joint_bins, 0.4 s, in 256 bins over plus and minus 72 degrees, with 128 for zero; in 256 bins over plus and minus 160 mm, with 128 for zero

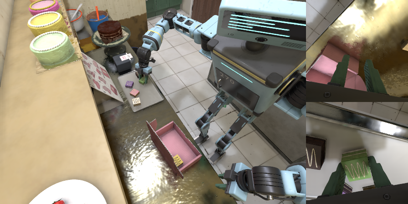R joints 98 94 -91 115 82 -61 4, 390 -491 850, 19 6 -98, -31 95 0, 43. L joints 126 64 -102 108 102 -66 -22, 508 273 970, 16 -34 -93, 90 43 0, 30. Torso joints 419. Base. Camera 773 259 1682, -31 -52 -79, -82 57 -6

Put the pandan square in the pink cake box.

134 127 142 137 133 108 139 89 128 128 128 128 128 128 128 68 128 128 128 128
